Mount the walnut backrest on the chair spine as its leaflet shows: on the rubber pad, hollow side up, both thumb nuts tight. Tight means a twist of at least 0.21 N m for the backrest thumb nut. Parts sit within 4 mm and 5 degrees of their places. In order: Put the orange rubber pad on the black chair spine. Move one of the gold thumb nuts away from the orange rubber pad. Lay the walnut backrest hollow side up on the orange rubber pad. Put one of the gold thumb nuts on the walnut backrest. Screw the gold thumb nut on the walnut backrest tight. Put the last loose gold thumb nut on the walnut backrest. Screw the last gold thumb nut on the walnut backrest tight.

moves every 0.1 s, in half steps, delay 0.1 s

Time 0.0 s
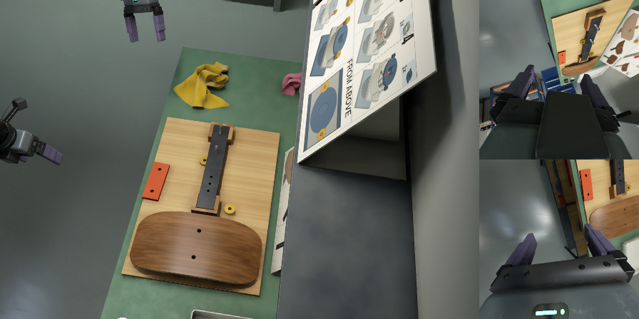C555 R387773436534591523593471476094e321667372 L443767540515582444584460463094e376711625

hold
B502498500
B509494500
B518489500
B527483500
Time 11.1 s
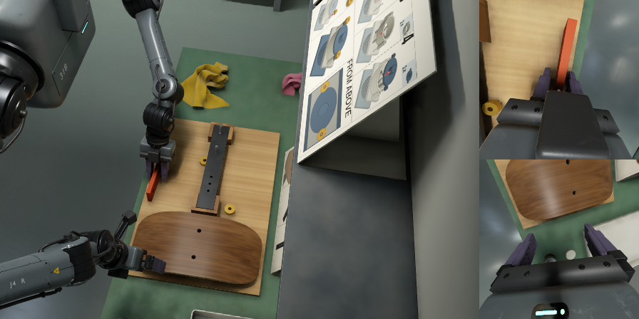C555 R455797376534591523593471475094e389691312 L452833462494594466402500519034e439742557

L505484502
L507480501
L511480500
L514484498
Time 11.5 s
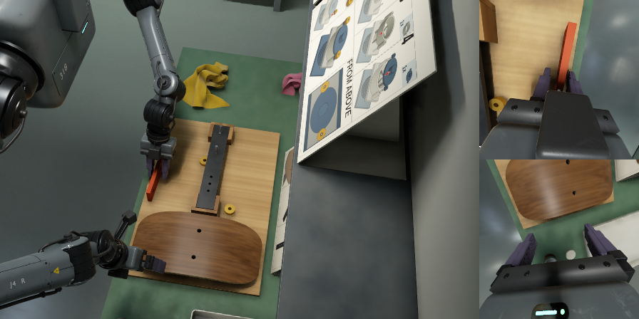C555 R455797376534591523593471476094e389691312 L453829462494594466402500519034e440741558

L516488498
L516492498500500500511e516498498
L514494498
L513496499500500500522
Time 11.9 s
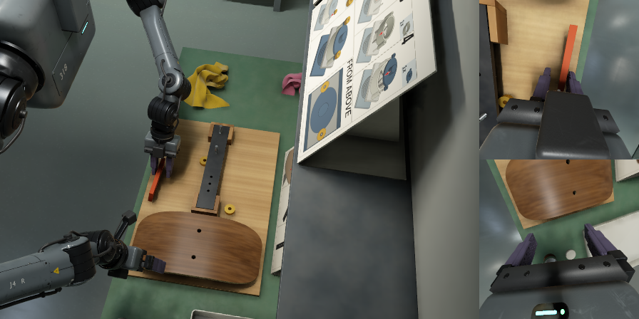C555 R455797376534591523593471475094e389691312 L456827462494594466402500519034e442741558

L510496498
L510498498500500500515
L510498498
L506498500
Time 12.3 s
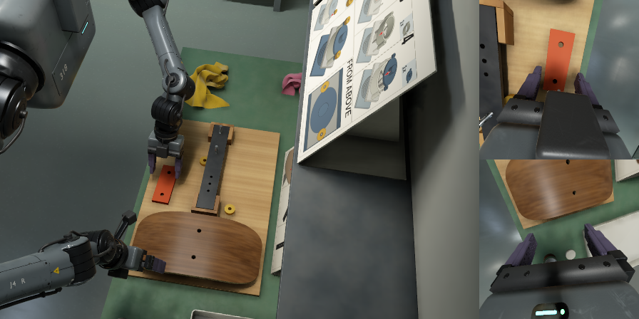C555 R455797376534591523593471476094e389691312 L458826462494594466402500519067e444740557

L504498499
hold
L502500499
hold
hold
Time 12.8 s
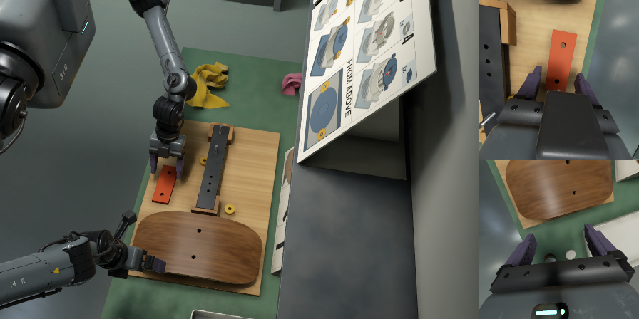C555 R455797376534591523593471475094e389691312 L459826461494594466402500519067e444740557

hold
hold
hold
L497500499
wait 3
L500504500503500501500
L501510497504500500500
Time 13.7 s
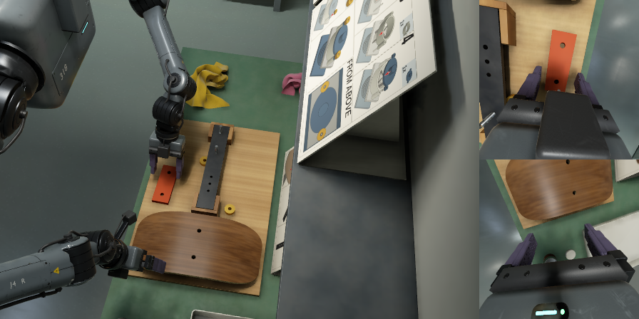C555 R455797376534591523593471475094e389691312 L459826461494594467402500519067e444741556

L501516493508500499500
L500522494510500498500
L499524492510500498500
L499524496
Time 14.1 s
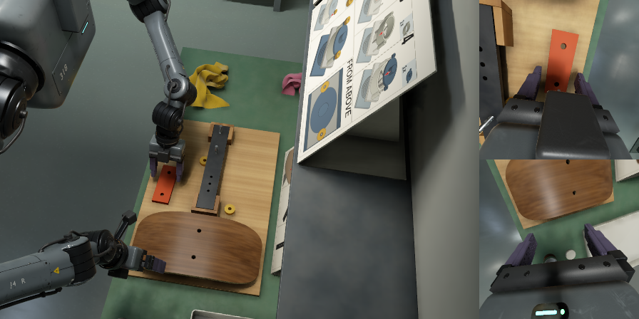C555 R455797376534591523593471476094e389691312 L459829460494596471402500519067e445743552

L500518496504498499500
L499512498
L499504498500500500500
L500500500
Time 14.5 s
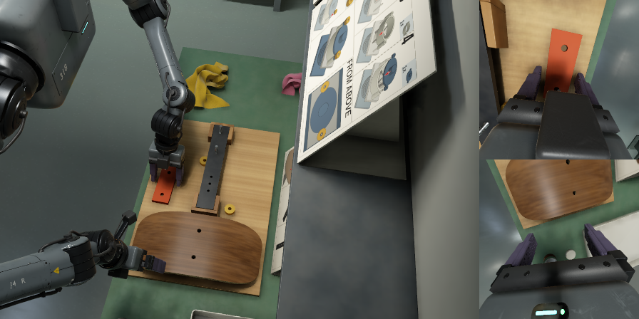C555 R455797376534591523593471476094e389691312 L459834459495597475402500519067e445744549

hold
L500500500500500500478
hold
hold
hold
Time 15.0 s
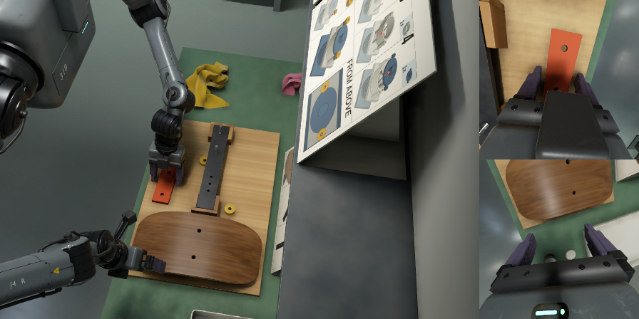C555 R455797376534591523593471475094e389691312 L459834459495597475402500519067e445744549

hold
hold
hold
L500500500500500500493
L500500500500500500504
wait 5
L500494500
L500488500
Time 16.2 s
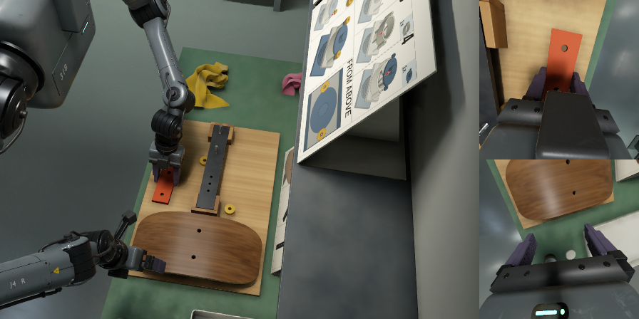C555 R455797376534591523593471476094e389691312 L459834459495597475402500519049e445744549

L499480503500494500500
L498470505502488499500
L497462510504478500500
L496460512505466502500
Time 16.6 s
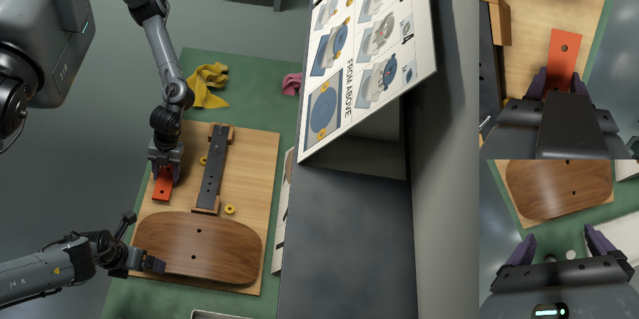C555 R455797376534591523593471475094e389691312 L459829460496597475401500514049e444744551

L494460517505456502500
L491464521507452501500
L490470528507450501500
L489474530504448500500
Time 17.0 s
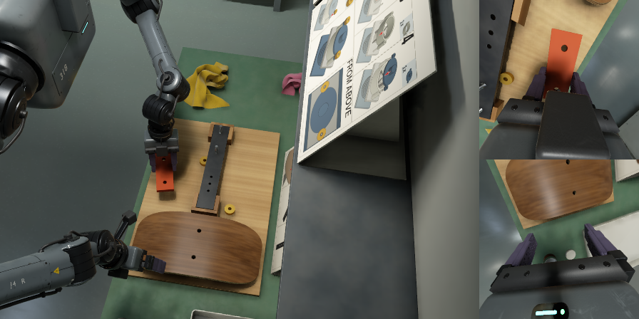C555 R455797376534591523593471475094e389691312 L457821464502598479401499483049e438744554

L484482536504448499500
L485492538504448499500
L488504539501448497500
L489512537500448496500
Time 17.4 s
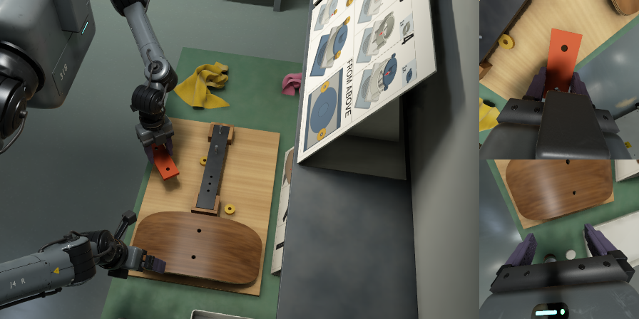C555 R455797376534591523593471476094e389691312 L454817472510598485419500442049e428741563

L491522536500450496500
L497530529499450496500
L505534524498448494500
L510536520497450493500
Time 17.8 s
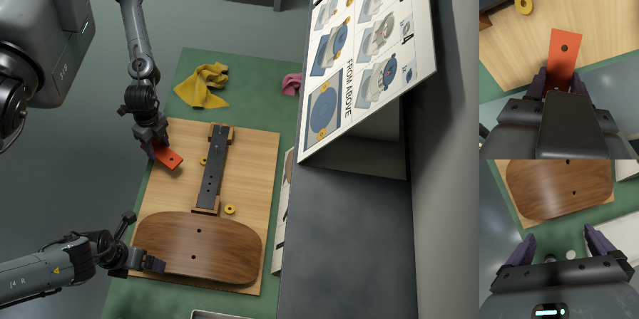C555 R455797376534591523593471476094e389691312 L453821479517598490443502418049e428737568

L517536515495454493500
L523534510496458495500e502510484
L529526503497468497500
L538520498499480496500
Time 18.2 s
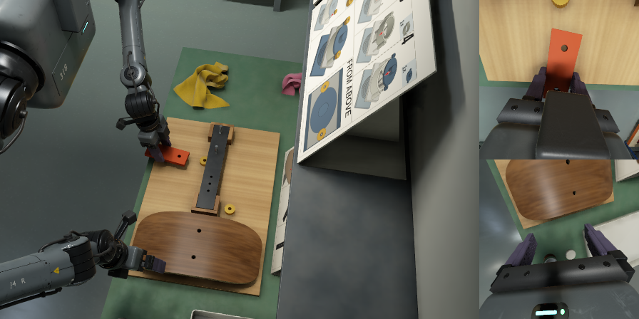C555 R455797376534591523593471476094e389691312 L456830482524597495476501403049e429738566

L540512497499490498500
L541506494
L543502494
L543500494
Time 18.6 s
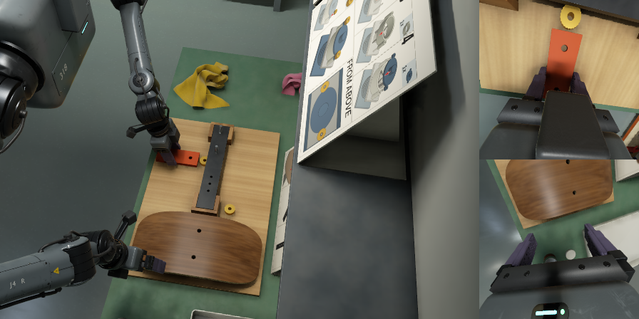C555 R455797376534591523593471475094e389691312 L464833482525597497485500401049e428741562

L545498493
L543498494
L543500495
L543500494
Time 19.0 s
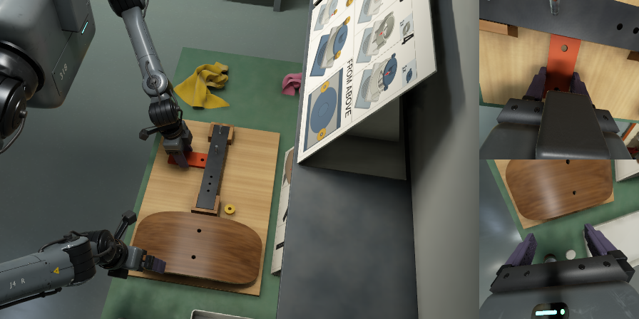C555 R455797376534591523593471475094e389691312 L474833480525597497485500401049e428743559

L541498494
L535498495
L525500497
L514498497
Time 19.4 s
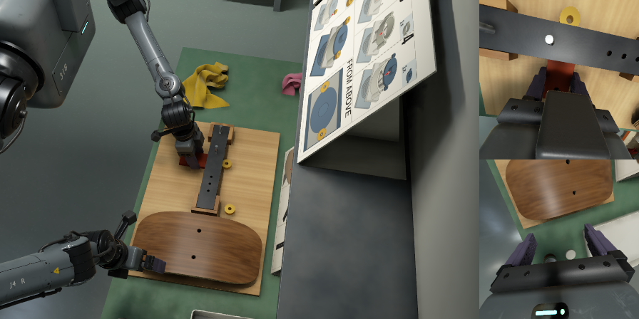C555 R455797376534591523593471476094e389691312 L482833479525597497485500401049e429745555

L506498500
hold
hold
hold
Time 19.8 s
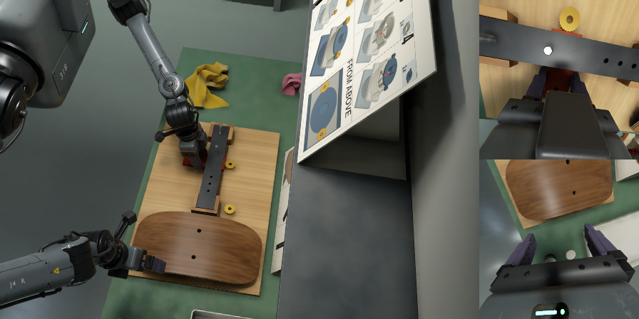C555 R455797376534591523593471475094e389691312 L484833479525597496485500401049e430746554

L492500501
L482500503e503494512
L465500505
L455500507
